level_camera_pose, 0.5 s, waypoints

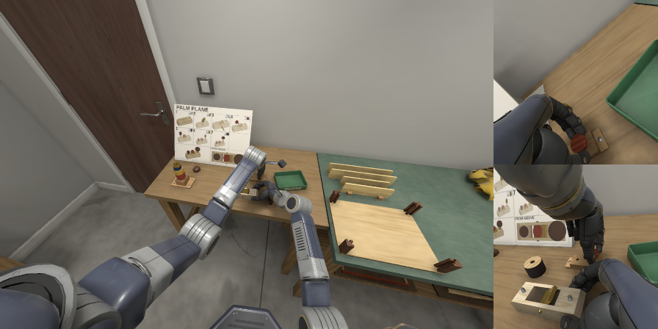R 35 605 448, -71 69 14, 18 -1 98, 32, tips 16 25 124, 24 72 125, 6 72 125, -10 43 56, -22 41 51. L 65 587 553, 0 100 1, -19 1 -98, 21, tips 15 -26 124, 24 -61 126, 6 -63 125, -10 -40 66, -21 -39 60. Base. Head 6 43. Camera 626, 0 68 73, 100 0 0
R509651362429569514518499598032t500500500i500500500m500500500r500500500l500500500 L516647388500600501481501402021t500500500i500500500m500500500r500500500l500500500 B500500500 E500500

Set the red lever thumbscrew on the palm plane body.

R509652362429569514518499598017t503532488i498483495m499484494l501500501 L516647388500600501480501402004t501485497i499507498m500506498r500500495l501500497
